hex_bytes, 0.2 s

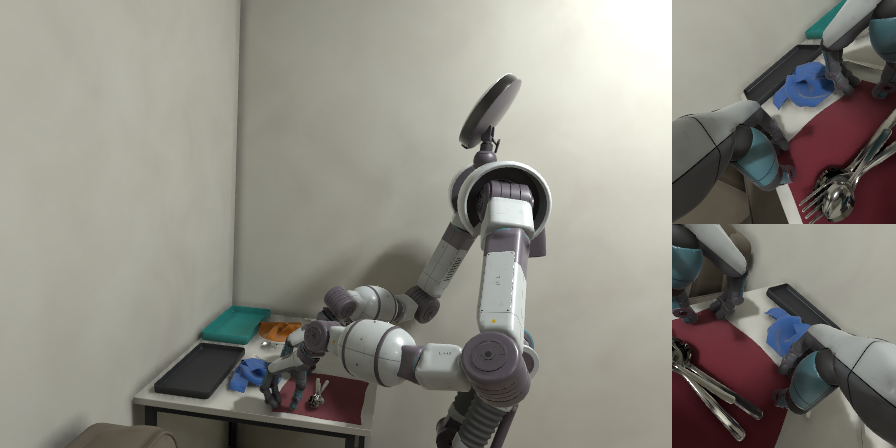R -73 680 1381, 0 100 1, -100 0 -7, 28, tips 22 34 153, 30 82 154, 6 83 154. L -103 682 1192, 0 100 0, 94 0 -35, 29, tips 22 -33 153, 29 -82 154, 6 -83 154. Base. Camera 704, 1 14 99, 100 -6 0

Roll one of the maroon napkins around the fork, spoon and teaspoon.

801801826800800800C448008008008008008008008008007FF800827800800800C1C800800800800800800800800800800800800
